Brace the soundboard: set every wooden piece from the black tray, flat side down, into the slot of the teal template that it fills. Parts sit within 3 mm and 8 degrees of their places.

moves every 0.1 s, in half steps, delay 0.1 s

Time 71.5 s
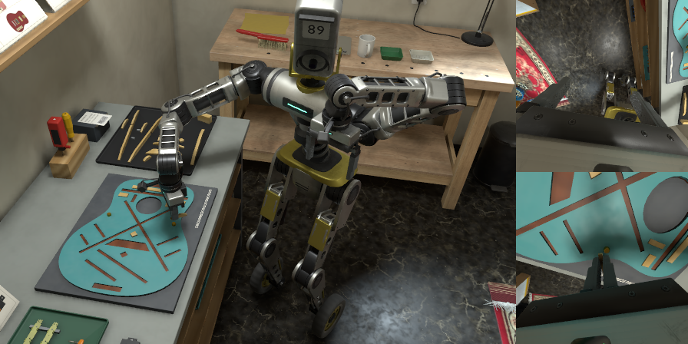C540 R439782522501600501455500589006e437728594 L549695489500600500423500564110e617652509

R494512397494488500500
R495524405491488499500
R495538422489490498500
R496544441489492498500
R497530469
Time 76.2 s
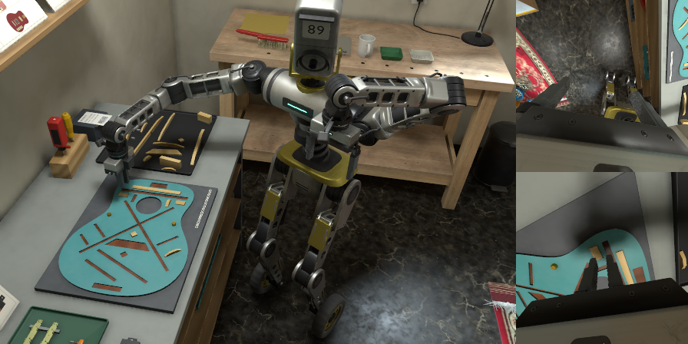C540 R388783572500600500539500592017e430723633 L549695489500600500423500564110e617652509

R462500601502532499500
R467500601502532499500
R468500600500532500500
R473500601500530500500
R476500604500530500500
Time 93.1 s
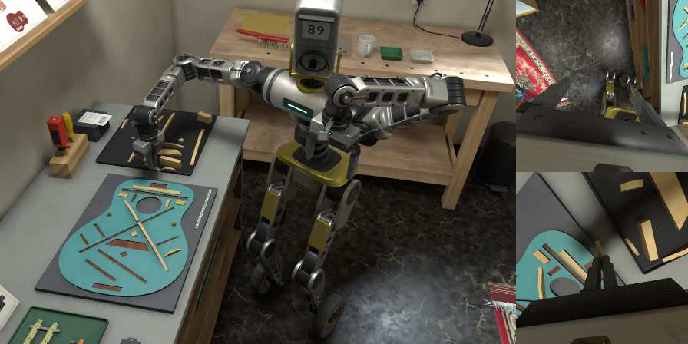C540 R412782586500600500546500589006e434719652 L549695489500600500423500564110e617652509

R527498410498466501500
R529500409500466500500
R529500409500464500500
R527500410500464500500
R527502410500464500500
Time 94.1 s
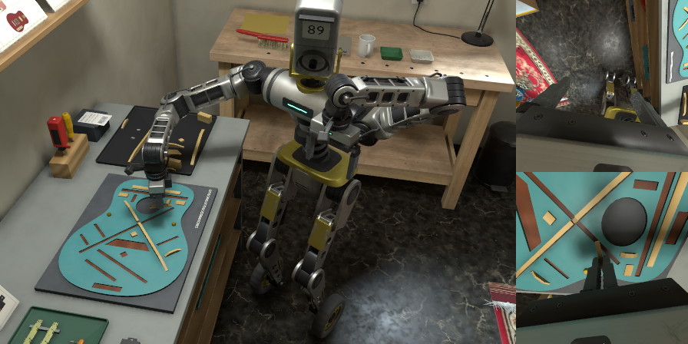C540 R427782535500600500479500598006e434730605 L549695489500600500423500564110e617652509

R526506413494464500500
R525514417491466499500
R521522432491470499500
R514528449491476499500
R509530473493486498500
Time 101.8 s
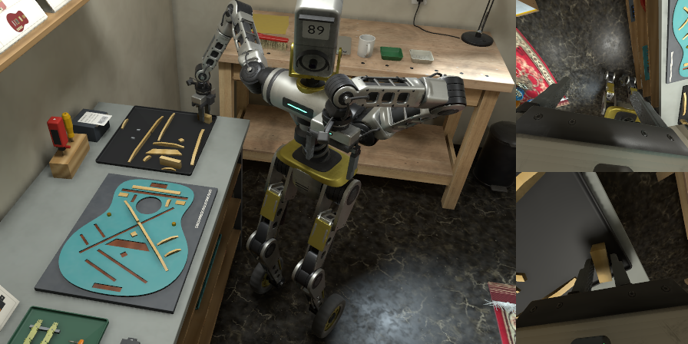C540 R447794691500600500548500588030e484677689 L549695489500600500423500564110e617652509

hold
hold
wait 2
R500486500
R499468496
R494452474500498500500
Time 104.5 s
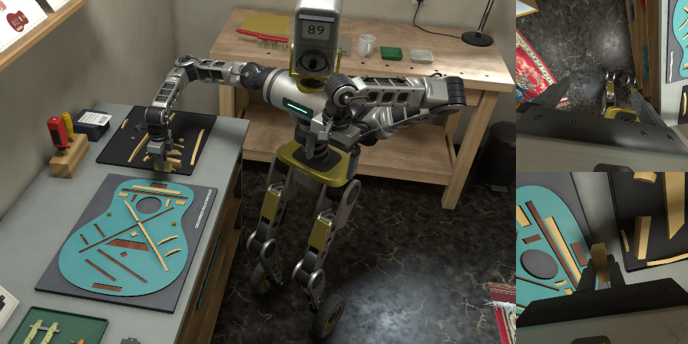C540 R419782586502600503519497598021e436724654 L549695489500600500423500564110e617652509

R488536447506494498500
R494530472504496499500
R497518493
R500508500
hold
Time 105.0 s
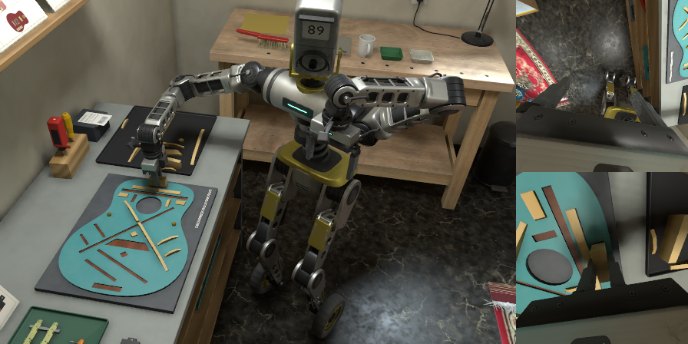C540 R417789578503600506516493599021e435731644 L549695489500600500423500564110e617652509

hold
R500504500
R500508500
R497508499
R494504496
hold
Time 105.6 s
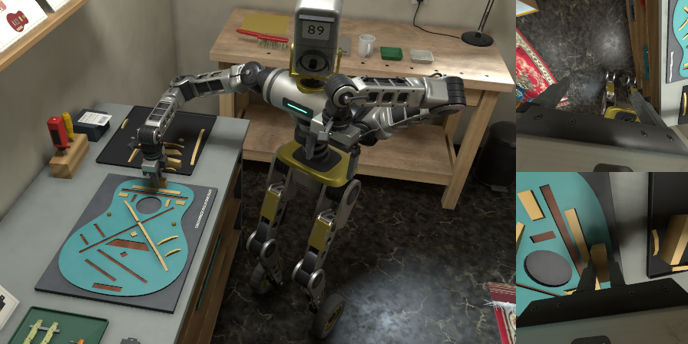C540 R417790578503600506516493598021e435731644 L549695489500600500423500564110e617652509

R497500497499500503500
R497504499491500506500
R500506500488500507500
R500504500491500506500
R500502500496500501500
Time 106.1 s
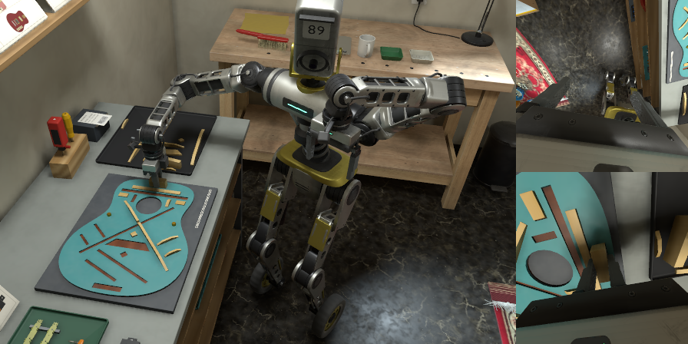C540 R417791578500600501516499599021e436730647 L549695489500600500423500564110e617652509

hold
hold
R500502500500500500510
R500502500500500500507
hold
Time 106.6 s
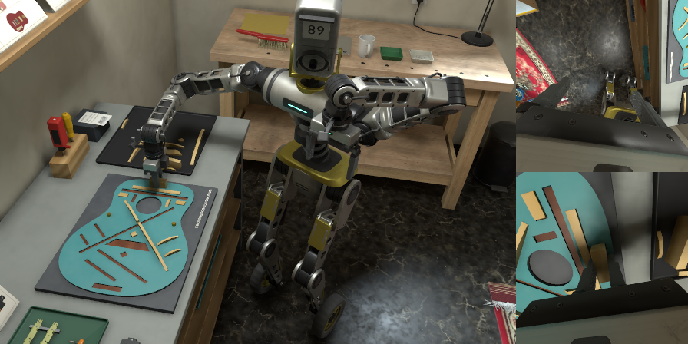C540 R417791578500600500516500599028e436730647 L549695489500600500423500564110e617652509

hold
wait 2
R500470500
R500444504
R502444527500494500500
R505458556500486500500
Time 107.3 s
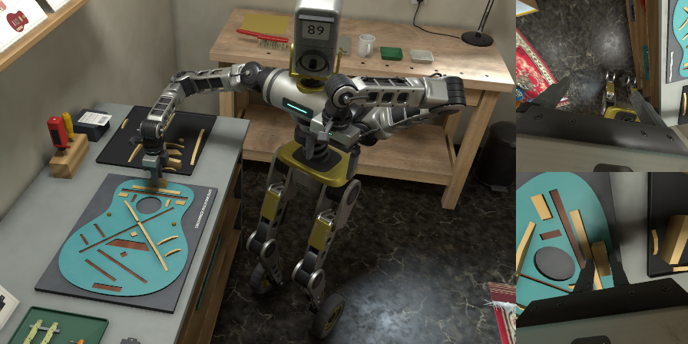C540 R417783579500600500515500599028e435726650 L549695489500600500423500564110e617652509

R508470581500482500500
R508480587499482498500
R507490555501488497500
R503498518
hold
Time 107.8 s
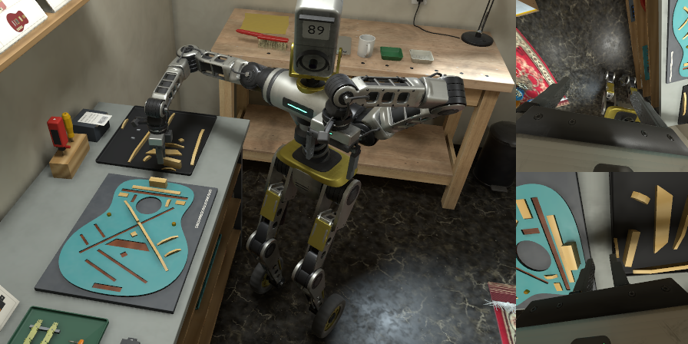C540 R419777596500600500502500600028e440710664 L549695489500600500423500564110e617652509

R500500500500500500500
hold
R500500500 B500500501
B499500507
B497500518
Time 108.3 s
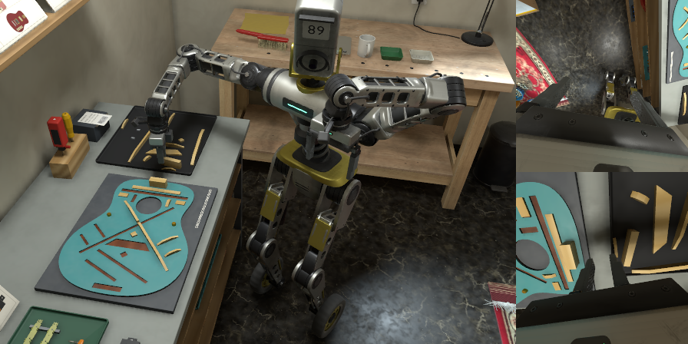C540 R419777596500600500502500600028e439710663 L549695489500600500423500563110e618652509

B495500532
R501500497 L503500501 B493500545
B491499555
L502500499 B489499563
R500498500 B488499568
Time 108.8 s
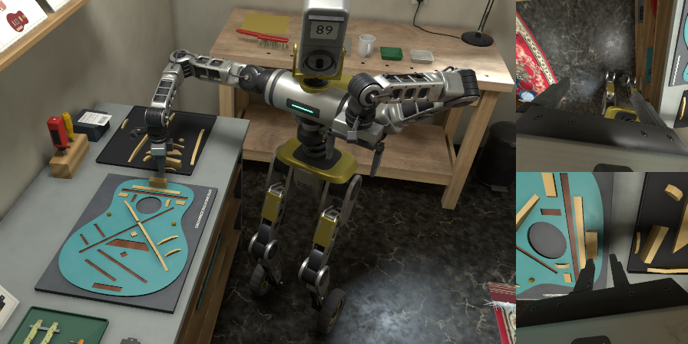C540 R422778577500600500486500599028e432711645 L569695493500600500414500550110e635653526

L503500501 B488500572
B489500574
B489499572
B489499568
B490499561
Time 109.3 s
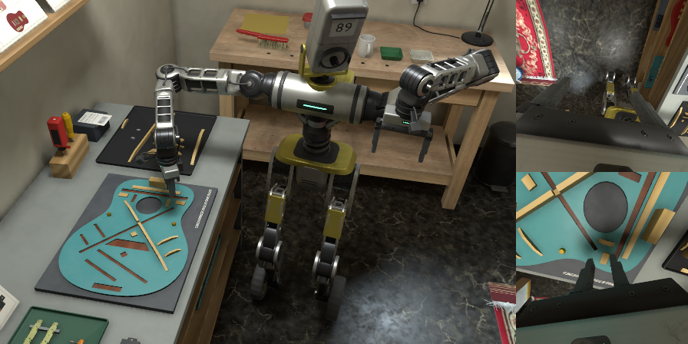C540 R436777548500600500459500591028e426711616 L600695507500600500403500525110e655653557

B491499553
L499500498 B493500542
B495500530
L499500498 B498500517
R497502503 L497500497 B502500504
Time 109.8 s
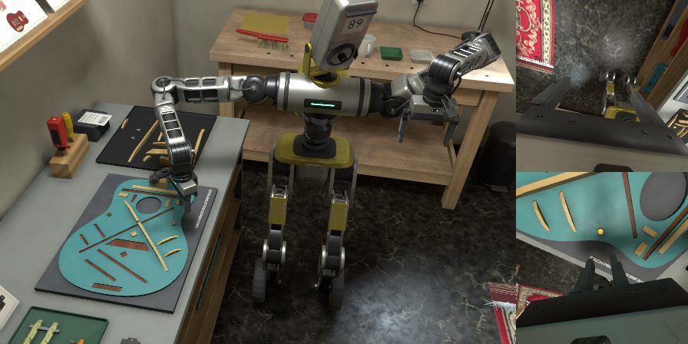C540 R448777533500600500445500583028e427711600 L617695519500600500400500508110e661653575

B511500491
B524500479
R500502496 B537499468
R499502496 L498502494 B548498459
B555498452
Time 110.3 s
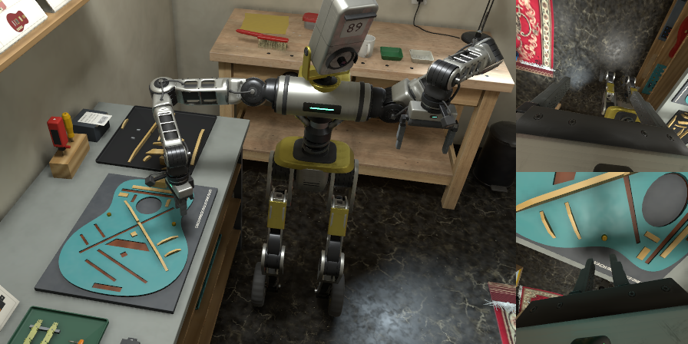C540 R442777529500600500451500587028e425710597 L609695503500600500401500515110e656652550

B559497449
B558497450
B554498454
B546498460
B535499469
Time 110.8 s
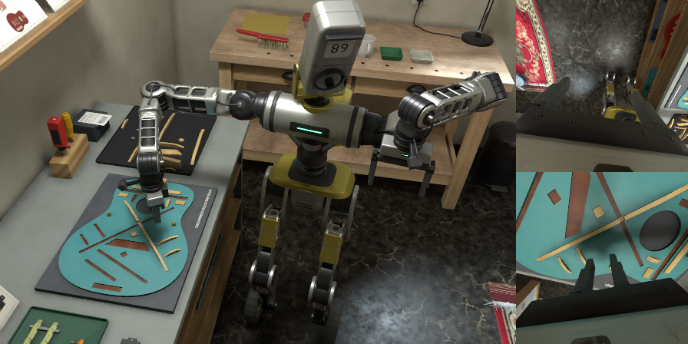C540 R423778521500600500468500595028e419710592 L582695464500600500406500533110e638652503

B522499481
B509500492
R503498501
L503500503
hold
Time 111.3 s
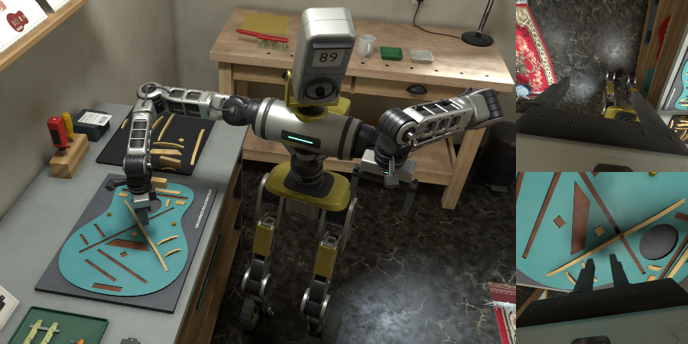C540 R418777520500600500472500596028e418710591 L574695455500600500408500538110e634652495

hold
hold
hold
R502502527500506500500
R503506557500514500500
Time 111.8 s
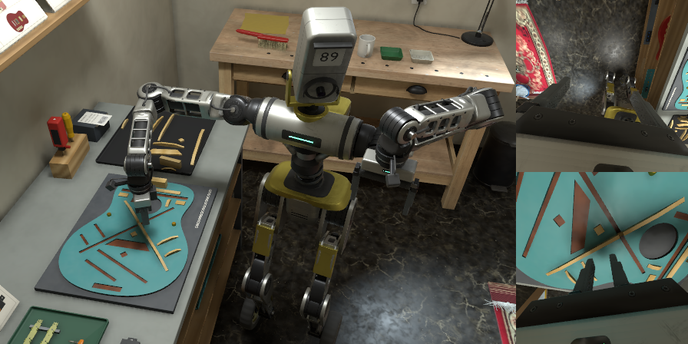C540 R418778520500600500473500596028e419707593 L574695455500600500408500538110e634652495

R504508580500518500500
R504510593500518500503
R505510601500520500500
R506510603500520500500
R504510604500518500500
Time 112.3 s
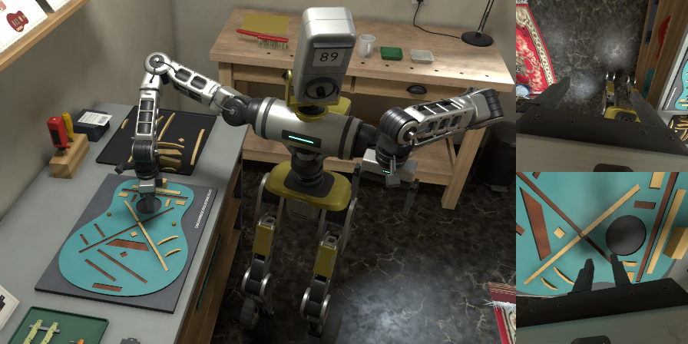C540 R419780545500600500490500600031e428681604 L574695455500600500408500538110e634652495

R504510604499518498494e547442531
R504510604499520498500
R504510604500520500500
R507506605502518499500
R507502605502518499500
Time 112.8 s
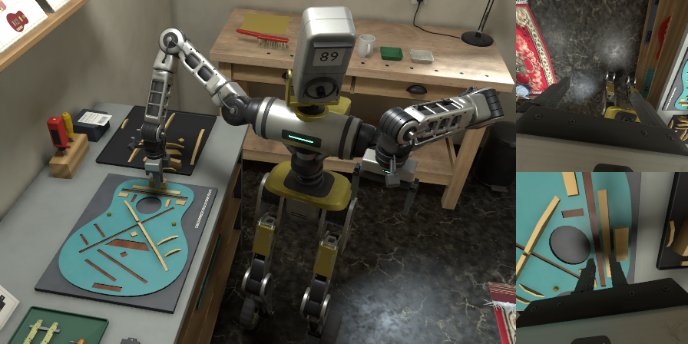C540 R421783574500600499509501600025e441667611 L574695455500600500408500538110e634652495

R504500604500520500500
R504500604500520500500e546490536
R504504599503518501500e543500539
R504510593502518499500
R504518576502516499500
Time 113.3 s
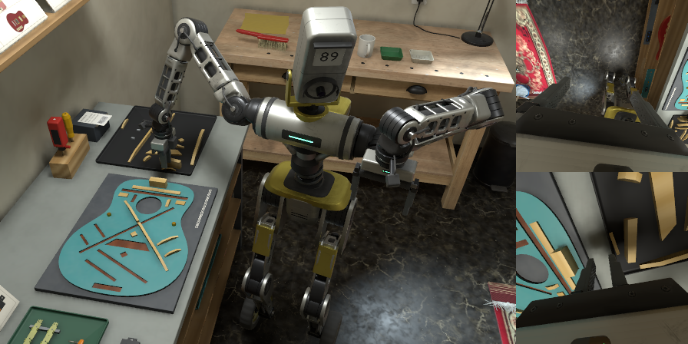C540 R422784602500600500527500596025e452666620 L574695455500600500408500538110e634652495

R503520557502512499500
R501512530500508500500
hold
R501500502
R500500500
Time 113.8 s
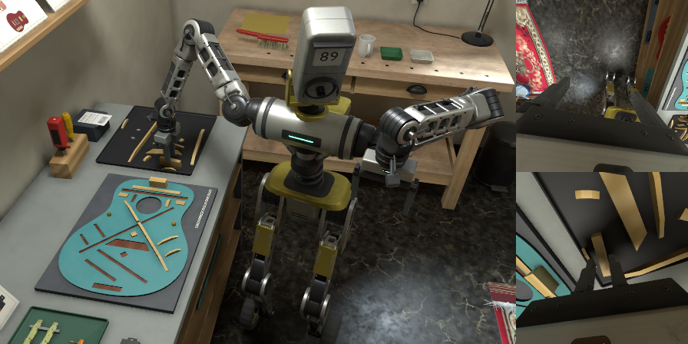C540 R423787612500600499535501594025e454668623 L574695455500600500408500538110e634652495

R500502500
R498514501500498500500
R498528501502496499500
R499530498502496499500
R500524500500498500500
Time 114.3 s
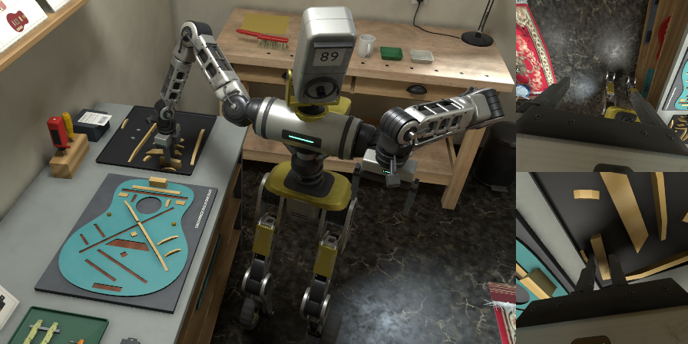C540 R422791612500600500533500594025e449671622 L574695455500600500408500538110e634652495

R501516502
R500508500
R500504500
hold
R500500500
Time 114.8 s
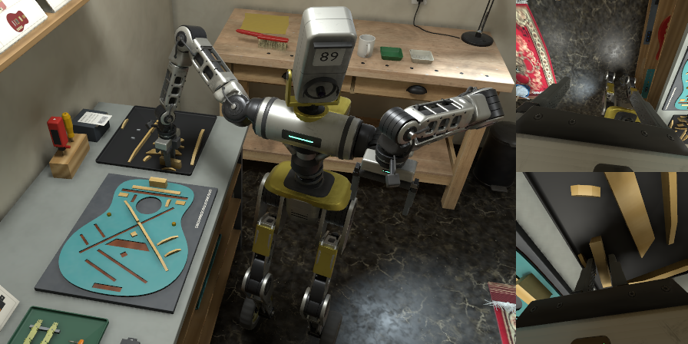C540 R422794612500600500532500595025e448672621 L574695455500600500408500538110e634652495

R500500500500500500475
hold
R500500500
hold
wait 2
R500482500
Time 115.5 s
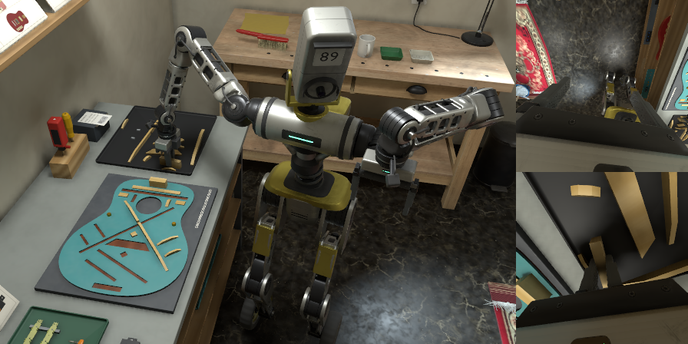C540 R422794612500600500532500595015e448672621 L574695455500600500408500538110e634652495

R500464496
R496452474e527470498
R490448448500498500500e516468487
R488456425500496500500e496470474
R486470409500496500500e476482466
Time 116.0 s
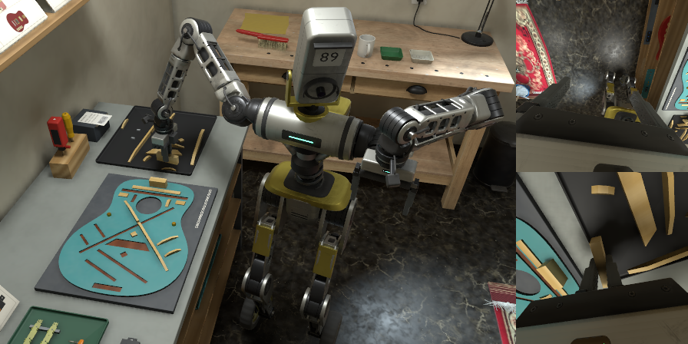C540 R421782602500600500531500595015e452664618 L574695455500600500408500538110e634652495

R483486401
R484498399498498501500
R484502399498496501500
R484500399500496500500
R482500400e454536477
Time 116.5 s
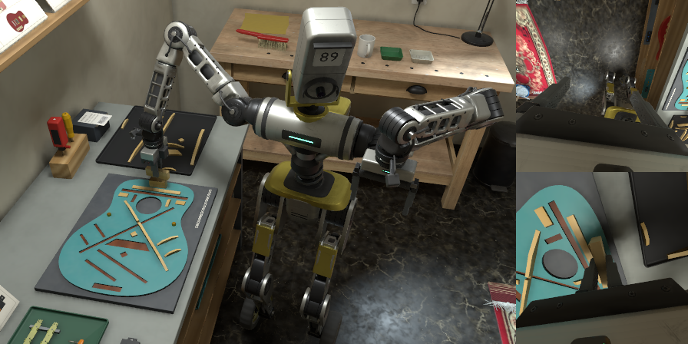C540 R416780574500600501528499596015e439666608 L574695455500600500408500538110e634652495

R482500400498498501500
R483500397498496501500
R484500399500496500500
R484500399500496500500
R482500400
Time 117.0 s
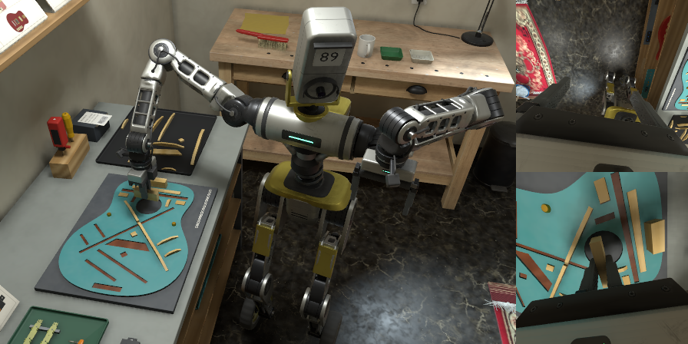C540 R411780546500600501525499597015e426682601 L574695455500600500408500538110e634652495

R482502400498498501500
R483500397498496501500
R483500397500496500500
R482500400500496500500e487644434
R484502399e497618415
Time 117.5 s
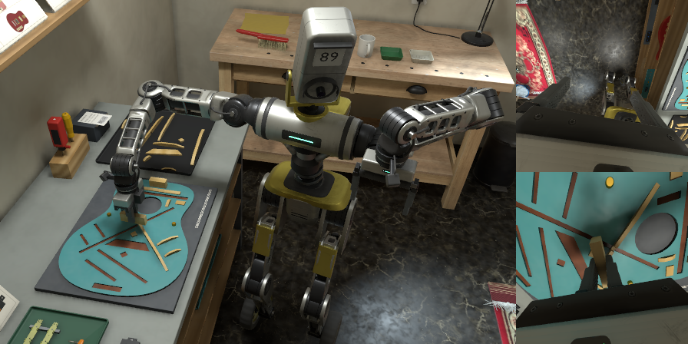C540 R407780518501600500522500597015e418717588 L574695455500600500408500538110e634652495

R483500397499496503500e504592400
R483500397e510566393
R486500398501496502500
R486500398
R484502399499496503500
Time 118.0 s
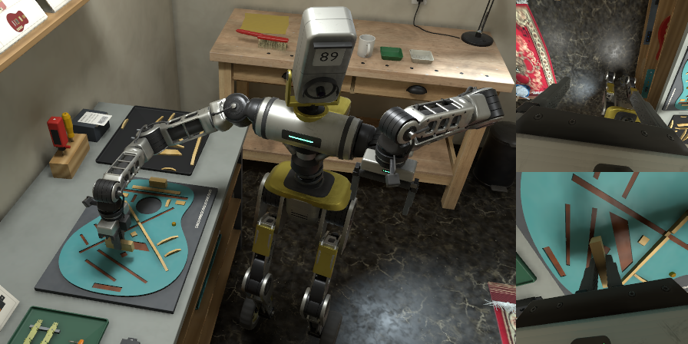C540 R402780489501600501520499598015e421733558 L574695455500600500408500538110e634652495

R483512401495494504500
R482524406491496506500
R483536423490496506500
R486542443490496506500
R490528469
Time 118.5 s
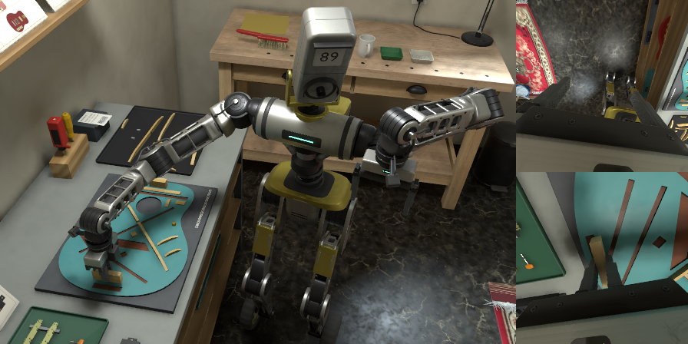C540 R399788467498600495516505599015e429733536 L574695455500600500408500538110e634652495

R494510490
hold
hold
hold
hold
R498504501
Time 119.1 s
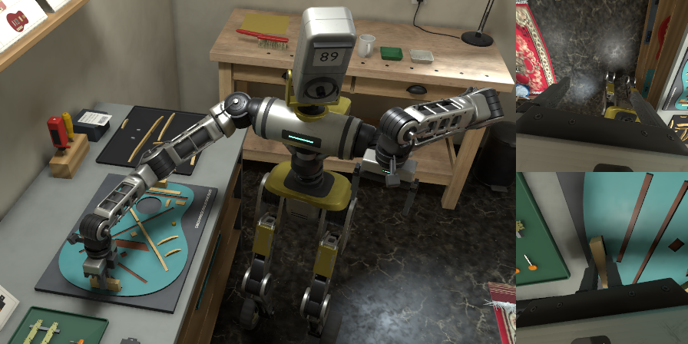C540 R398789466497600494516507599015e430733535 L574695455500600500408500538110e634652495

R499508503
R503506503
R506502504
R505502502499500498500
R503502503
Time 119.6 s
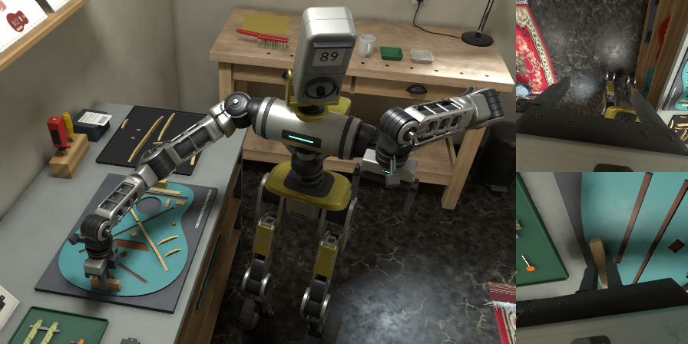C540 R399790466497600493516507598015e429734536 L574695455500600500408500538110e634652495

R500504500507500497500
R497506499515500494500
R497506499
hold
hold
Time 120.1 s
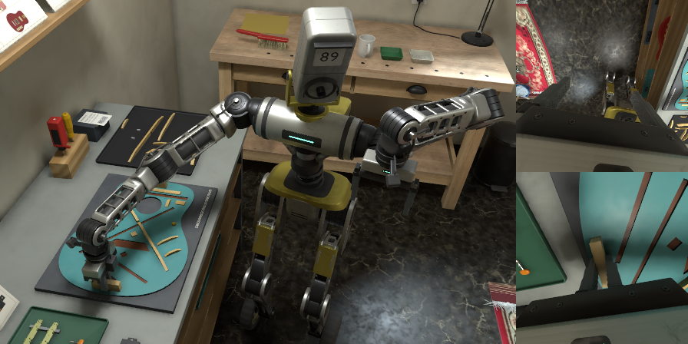C540 R399791466500600500516500599015e432732530 L575695455500600500408500538110e634652495

R500502500500500500500
R500502500500500500510
R500502500500500500507
hold
hold
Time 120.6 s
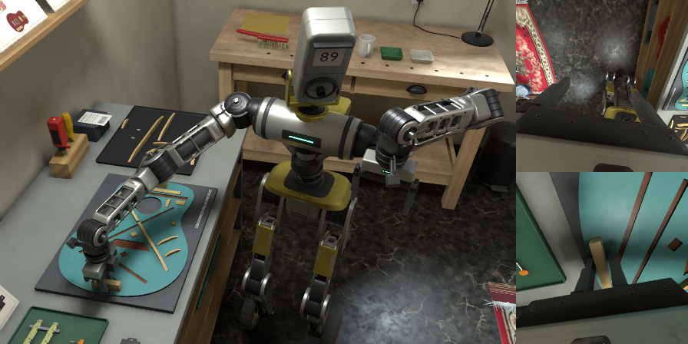C540 R399791466500600500516500599022e432732530 L574695455500600500408500538110e634652495

hold
hold
hold
R500472500
R497448503
R489458526
